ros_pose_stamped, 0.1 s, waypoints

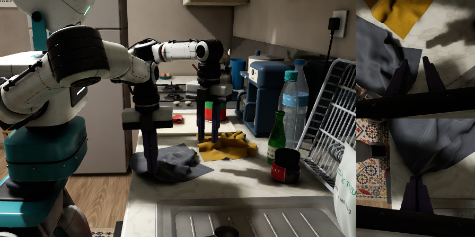R 363 -155 59, 7 0 -100, 99 -8 6, 2. L 529 -52 106, 1 0 -100, 83 -56 1, 34. Base. Camera 389 -973 446, 5 96 -29, 100 -5 0
right_pose: {position: {x: 0.3633, y: -0.1555, z: 0.0593}, orientation: {x: 0.736, y: 0.677, z: 0.024, w: 0.022}}
right_gripper: {position: 0.0023}
left_pose: {position: {x: 0.5287, y: -0.0519, z: 0.1061}, orientation: {x: 0.883, y: 0.469, z: 0.007, w: 0.001}}
left_gripper: {position: 0.0336}
base: {forward: 0.0000, left: 0.0000, turn_left: 0.000}

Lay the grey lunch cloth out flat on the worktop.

right_pose: {position: {x: 0.3634, y: -0.1549, z: 0.0591}, orientation: {x: 0.740, y: 0.672, z: 0.024, w: 0.023}}
right_gripper: {position: 0.0000}
left_pose: {position: {x: 0.5306, y: -0.0580, z: 0.0931}, orientation: {x: 0.907, y: 0.422, z: 0.006, w: -0.002}}
base: {forward: -0.0003, left: 0.0000, turn_left: 0.001}
